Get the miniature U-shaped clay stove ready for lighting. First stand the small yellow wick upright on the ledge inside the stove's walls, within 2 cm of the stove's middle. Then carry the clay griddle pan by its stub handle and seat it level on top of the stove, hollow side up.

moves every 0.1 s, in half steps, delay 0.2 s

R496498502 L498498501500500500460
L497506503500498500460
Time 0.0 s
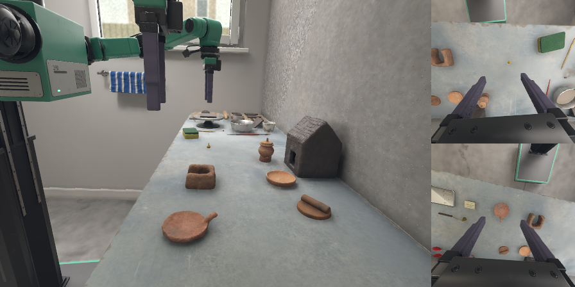C518 R476514338500600500487500599080e408456308 L493525458500600500487500599080e429475495

L498520505500494500460
L499536512500486500482
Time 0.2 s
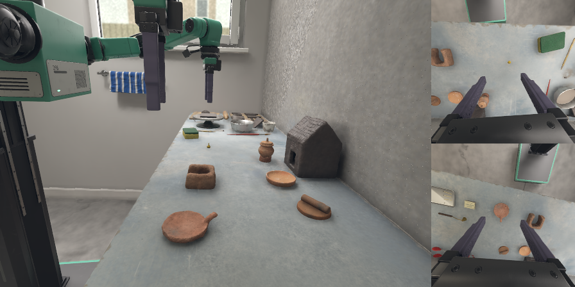C518 R476514338500600500487500599080e408456308 L493526458500600500486500599040e429475495

R498498501 L500548515499476498500
L500556515500470500500
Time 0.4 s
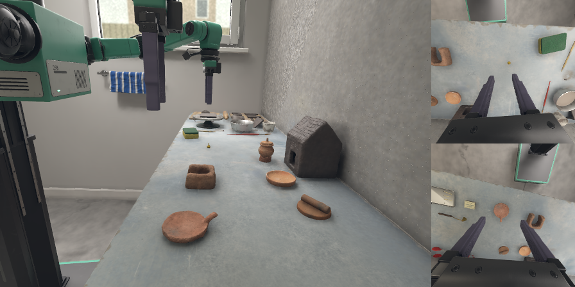C518 R476514338500600500487500599080e408456308 L494529459500600500482500598032e429477496

L500558515500468500500
L499558513499468498500
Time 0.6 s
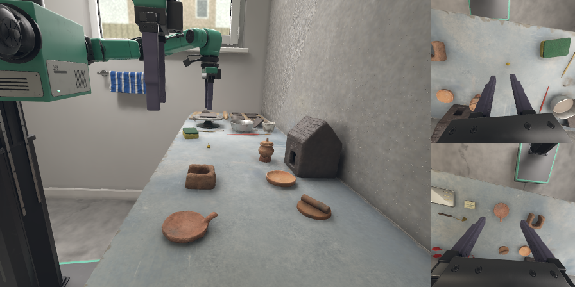C518 R476514338500600500487500599080e408456308 L494535461500600500471500596032e428480497

L499558513499468498500
L499558512500468500500
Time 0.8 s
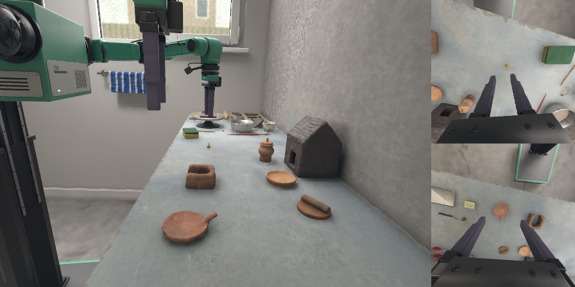C518 R476514338500600500487500599080e408456308 L494542462500600500459500591032e428482498

L499558512500468500500e500516500
L500556509499472498500
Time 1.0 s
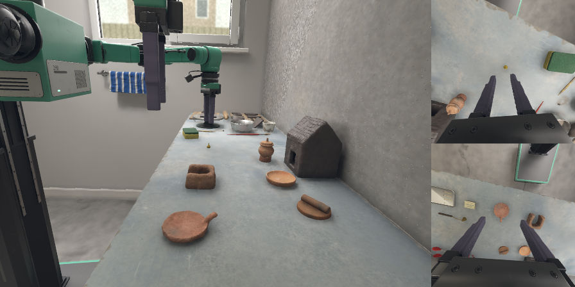C518 R476514338500600500487500599080e408456308 L494550463500600500445500584032e428485498

L500554509499476498500
L499544507500482500500
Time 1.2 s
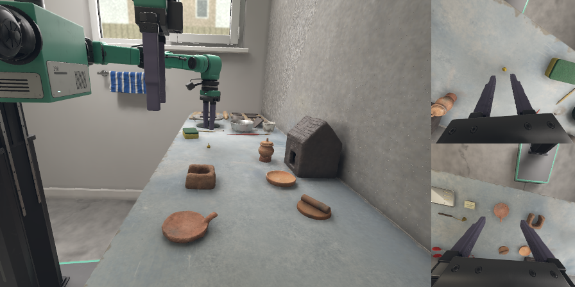C518 R476514338500600500487500599080e408457308 L494555464500600500439500579032e428487498

L497530503502490499500
L498516501
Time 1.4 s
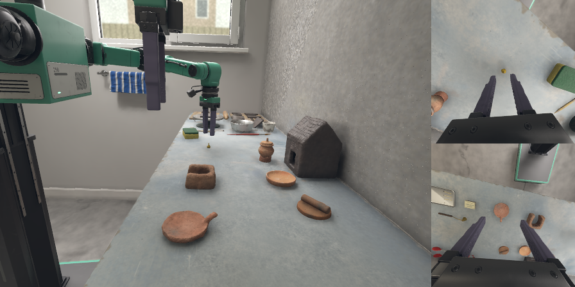C518 R476514338500600500487500599080e408457308 L495560465500600500433500574032e428489498

hold
hold
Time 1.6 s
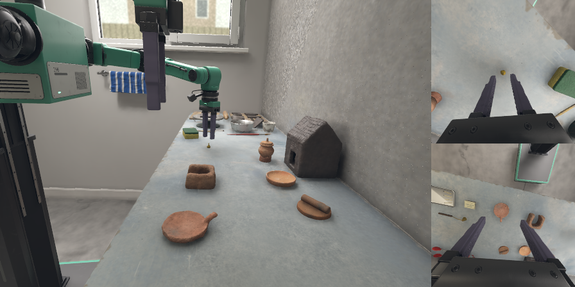C518 R476514338500600500487500599080e408457308 L495563465500600500432500573032e428490497

hold
hold
L496498502
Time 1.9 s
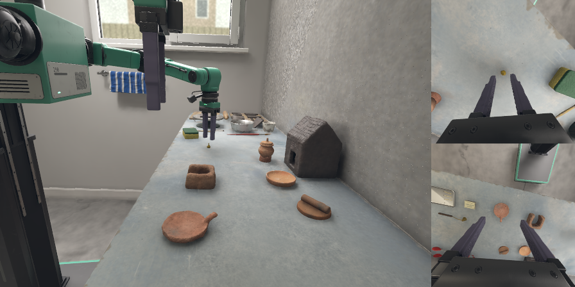C518 R476514338500600500487500599080e408457308 L495563465500600500432500573032e428490497

hold
L496498502
hold
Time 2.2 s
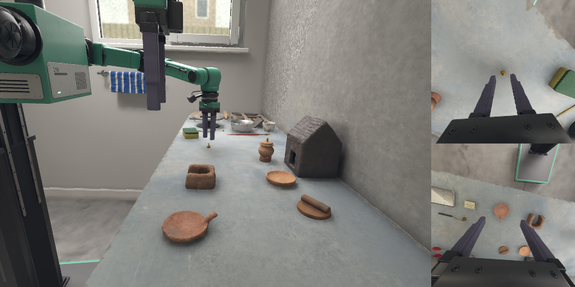C518 R476514338500600500487500599080e408457308 L494563465500600500432500573032e428490498

hold
L498508501
L498518501
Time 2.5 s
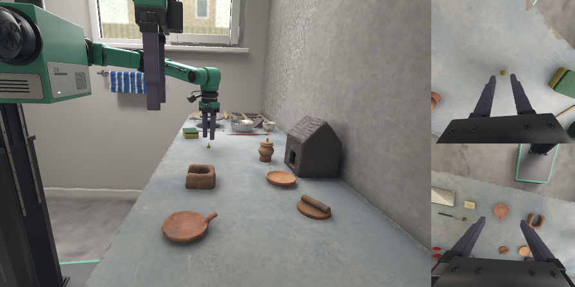C518 R476514338500600500487500599080e408457308 L494563465500600500432500573032e428490498

L496530502
L497536503
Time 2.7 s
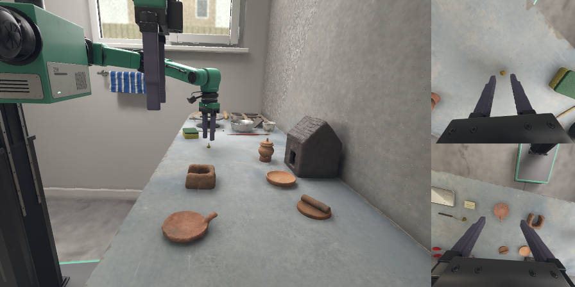C518 R476514338500600500487500599080e408457308 L494565465500600500432500573032e428491497

L499530503
L498520501500500500497
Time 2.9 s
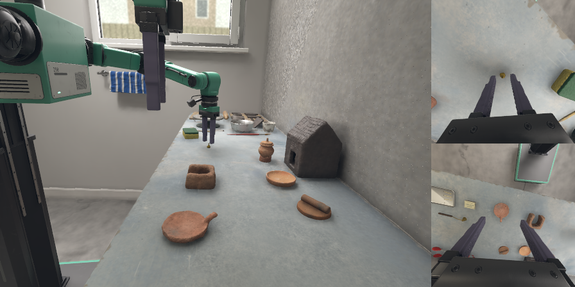C518 R476514338500600500487500599080e408457308 L494569466500600500432500573032e428493497

L498510501
L498504501
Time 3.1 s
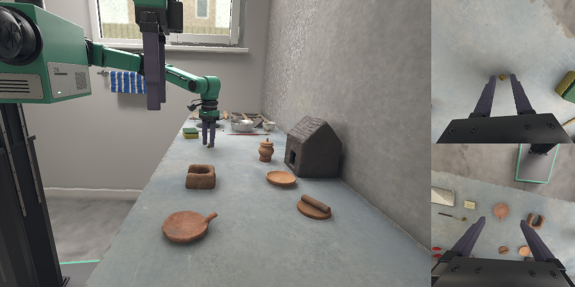C518 R476514338500600500487500599080e408457308 L494571466500600500432500573032e428494496

L498500501500500500497
hold
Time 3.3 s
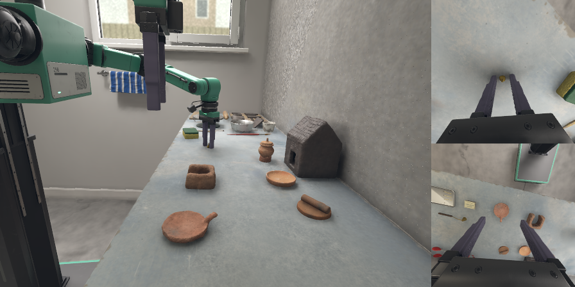C518 R476514338500600500487500599080e408457308 L494572466500600501432500573026e428494496

L497500499499500498497
hold
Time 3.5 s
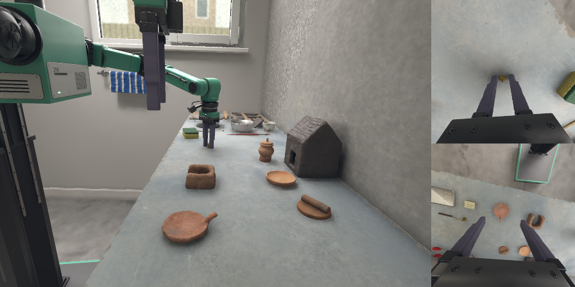C518 R476514338500600500487500599080e408457308 L494572466500600501432500573026e428494496

L496498502500500500497
hold
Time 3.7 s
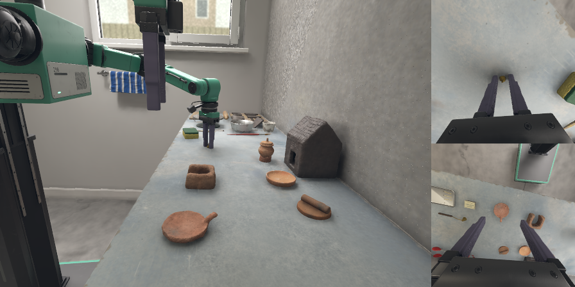C518 R476514338500600500487500599080e408457308 L494572465500600500432500573020e428494496

L498498501500500500497
hold
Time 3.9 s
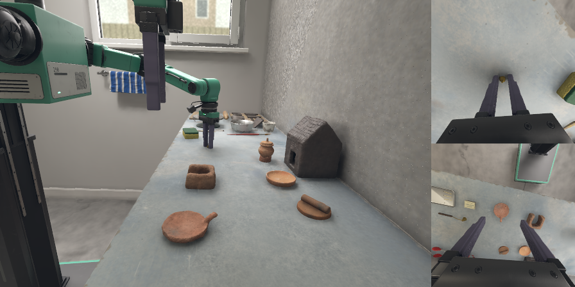C518 R476514338500600500487500599080e408457308 L494572465500600500432500573017e428494496

L498498501500500500497
hold
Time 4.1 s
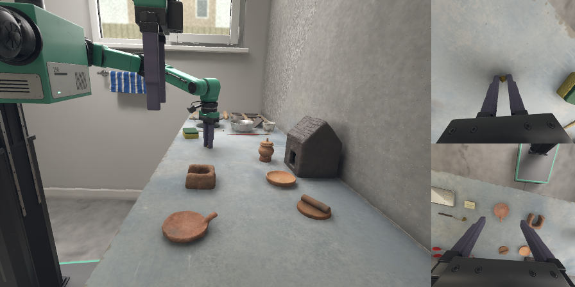C518 R476514338500600500487500599080e408457308 L494572465500600500432500573014e428494496

L498498501500500500497
hold
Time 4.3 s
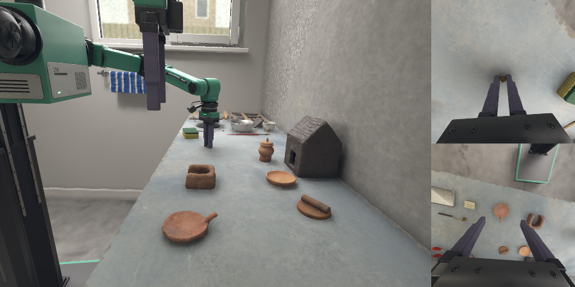C518 R476514338500600500487500599080e408457308 L494572465500600500432500573014e428494496

hold
L498498501500500500496
L498498501500500500509
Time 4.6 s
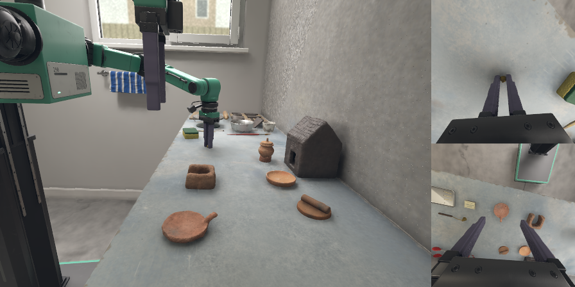C518 R476514338500600500487500599080e408457308 L494572466500600500432500573013e428494496

hold
hold
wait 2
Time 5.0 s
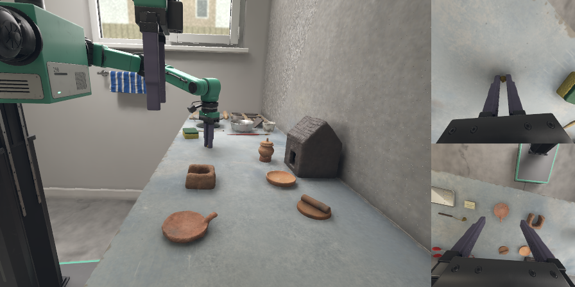C518 R476514338500600500487500599080e408457308 L494572466500600500432500573013e428494496

hold
L497482499
L497462497499498498500
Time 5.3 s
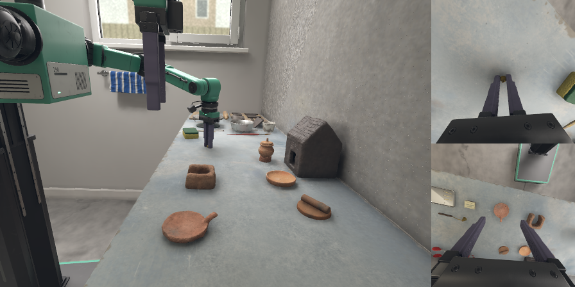C518 R476514338500600500487500599080e408457308 L494572465500600500432500573013e428494496

L496438482497490499500
L494424463498482501500
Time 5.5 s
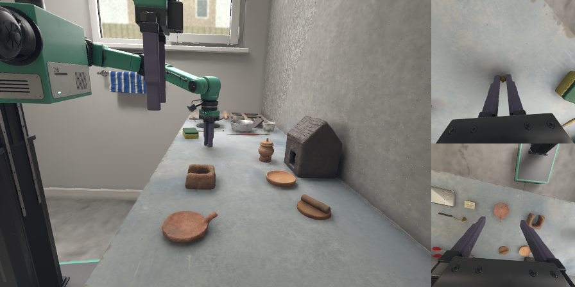C518 R476514338500600500487500599080e408457308 L494568465501600500432500573013e428493497

L491438432498476501500e517474479
L490464406498470501500e528480461
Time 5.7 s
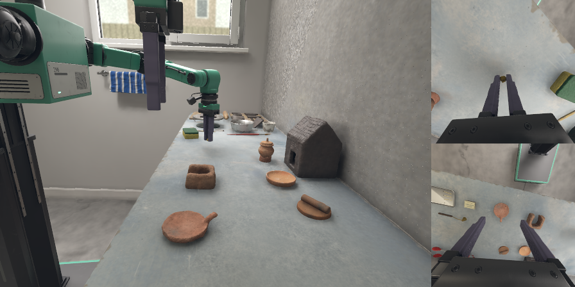C518 R476514338500600500487500599080e408457308 L494560461501600499427501568013e428490497

L491484392497466499500
L492496390497466499500
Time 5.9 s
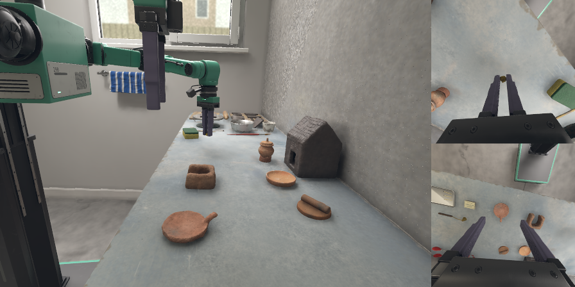C518 R476514338500600500487500599080e408457308 L493555448501600499418501557013e431488493

L490500390497466499500
L488500391497466497500
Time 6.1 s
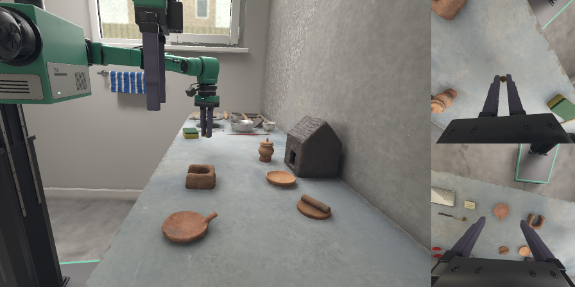C518 R476514338500600500487500599080e408457308 L492555439501600499413501549013e434488487

L488500391497466497500
L490500390497464497500e517502426
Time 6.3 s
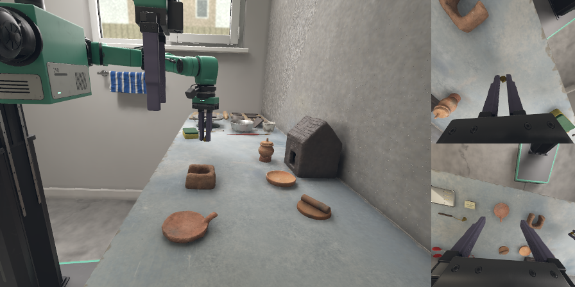C518 R476514338500600500487500599080e408457308 L491556427502600498407502537013e437489480

L490500390497464497500e514500419
L492500394497466497500e508502415
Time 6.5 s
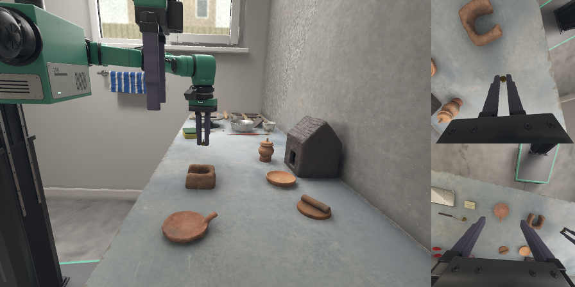C518 R476514338500600500487500599080e408457308 L491556414502600498403503524013e440489472

L491506403497472497500
L491510416498478496500
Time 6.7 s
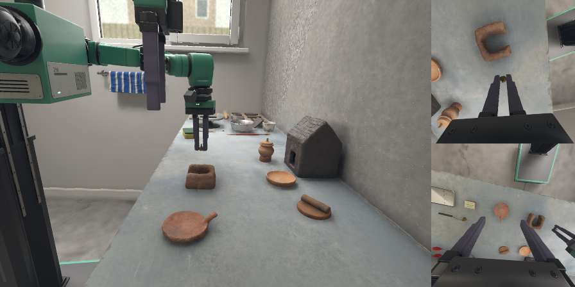C518 R476514338500600500487500599080e408457308 L490556402503600497401504511013e441489462

L494512443498488496500
L497510469
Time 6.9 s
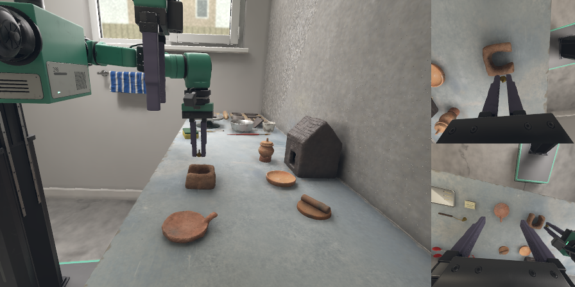C518 R476514338500600500487500599080e408457308 L489557392504600497400504502013e440491453

L497506488497498499500
L497500499
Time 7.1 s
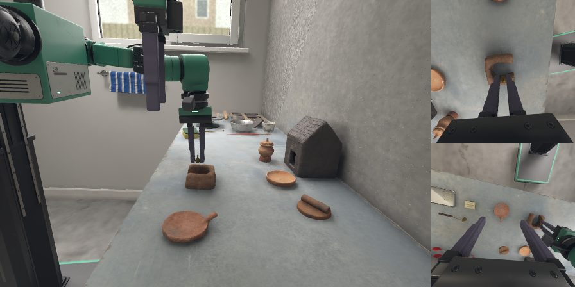C518 R476514338500600500487500599080e408457308 L489559388505600497400505501013e440491449

L496498502500500500500
hold
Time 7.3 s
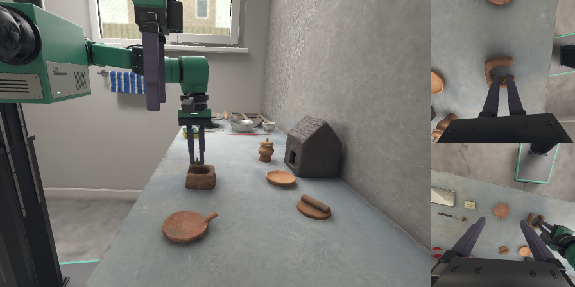C518 R476514338500600500487500599080e408457308 L489559388505600496400505500013e440492449

L498498501
hold
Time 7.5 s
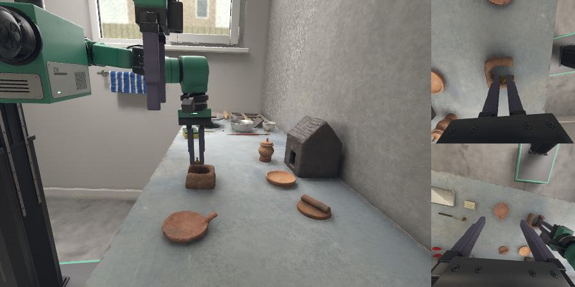C518 R476514338500600500487500599080e408457308 L489559388505600497400505500013e440492449

hold
hold
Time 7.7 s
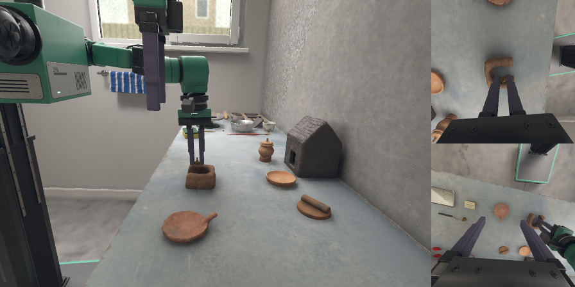C518 R476514338500600500487500599080e408457308 L489559388505600497400505500013e439492448

hold
L497498503
hold
L497498503
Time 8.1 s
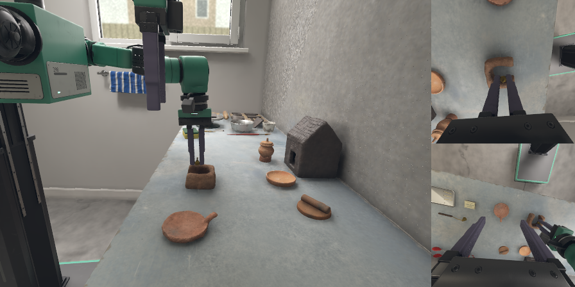C518 R476514338500600500487500599080e408457308 L489559388505600497400505500013e440492449

hold
hold
hold
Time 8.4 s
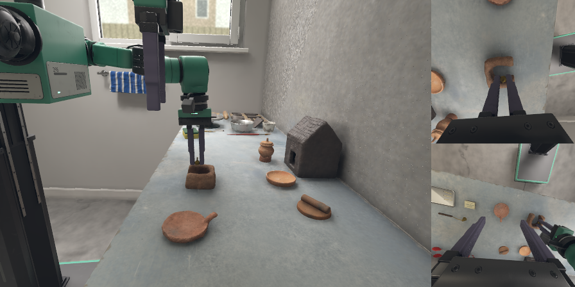C518 R476514338500600500487500599080e408457308 L489559388505600497400505500013e440492449

L498510501
L497522499
L497532499
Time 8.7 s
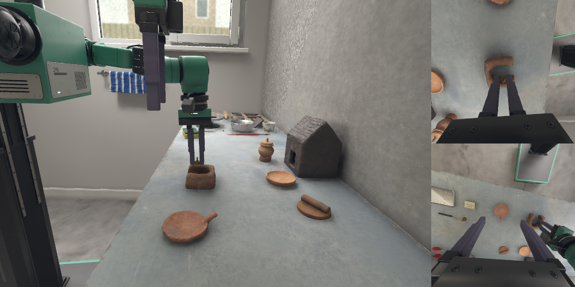C518 R476514338500600500487500599080e408457308 L489559388505600497400505500013e439492449

L498540501
L497538503
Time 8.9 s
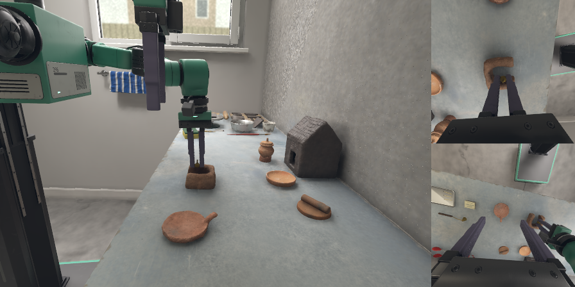C518 R476514338500600500487500599080e408457308 L489562388505600497400505500013e439494448

L496530502499498498500
L499520503
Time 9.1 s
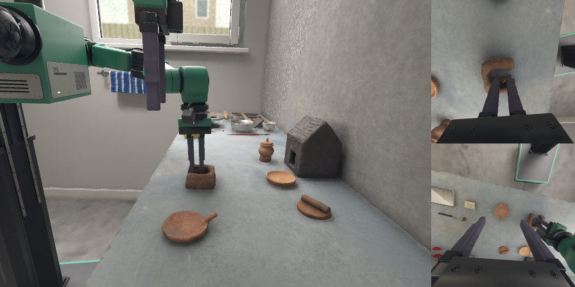C518 R476514338500600500487500599080e408457308 L489567388505600497400505500013e438496447

L498514501
L496506502
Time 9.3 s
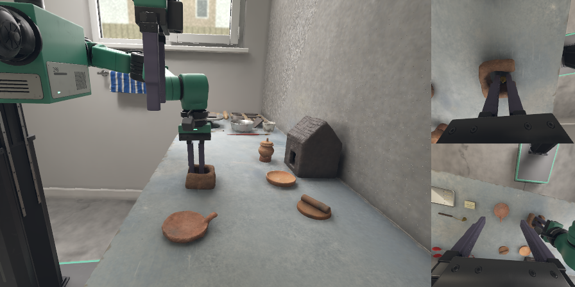C518 R476514338500600500487500599080e408457308 L489571388505600497400505499013e438498446

L496502502500500500510
L497500503500500500507
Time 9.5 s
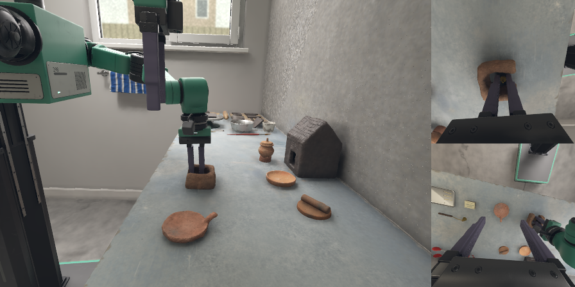C518 R476514338500600500487500599080e408457308 L489572388505600497400505499013e438498446

hold
hold
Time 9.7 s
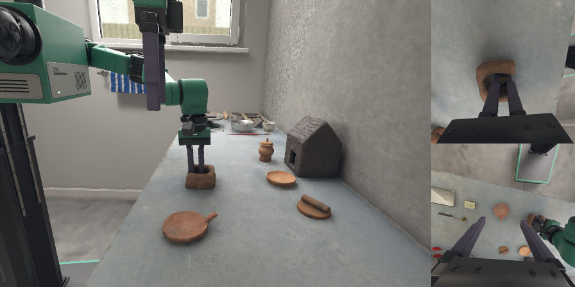C518 R476514338500600500487500599080e408457308 L489572388505600497400505499024e438498446

hold
hold
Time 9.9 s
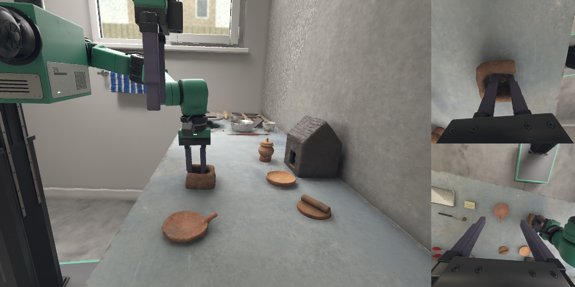C518 R476514338500600500487500599080e408457308 L489572388505600497400505499020e438498446

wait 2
R489510494500500500460 L498484501
R479524488500498500460 L498470501e503480503
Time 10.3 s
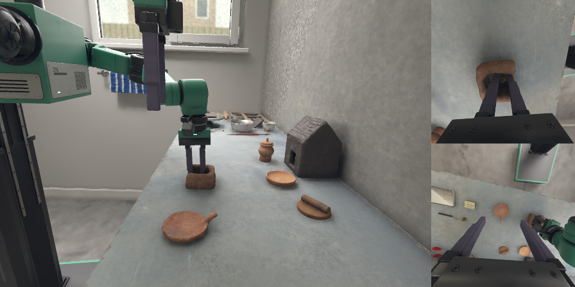C518 R476514338500600500487500599080e408457308 L489572388505600497400505499020e438498446

R471540480500498500460 L496458502
R464554474499498498483e473566470 L496450502
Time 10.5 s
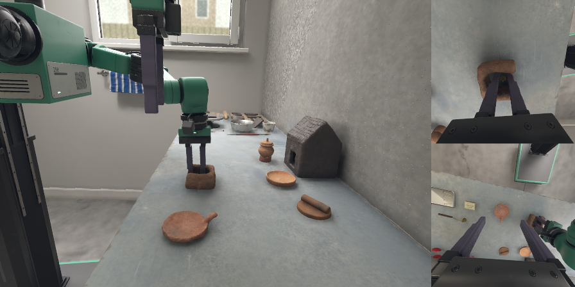C518 R474518336500600500486500599041e406460306 L489568388506600497400505499020e438496447

R465568476499496498500e469548479 L496438506
R472580477498494501500e471504493 L493422514
